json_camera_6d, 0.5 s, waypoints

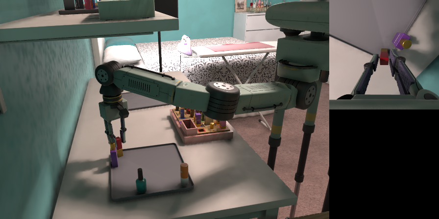R -168 108 964, 4 92 39, -80 27 -54, 29. Base. Camera 1344, -4 -92 -39
{"arm": {"position": [-0.168, 0.108, 0.964], "rotation": [0.603, 0.292, -0.742, -0.797, 0.267, -0.542], "gripper": 0.029}, "base": [0.000, 0.000, 0.000]}

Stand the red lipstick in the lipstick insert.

{"arm": {"position": [-0.168, 0.108, 0.965], "rotation": [0.603, 0.293, -0.742, -0.797, 0.266, -0.542], "gripper": 0.010}, "base": [0.000, 0.000, 0.000]}
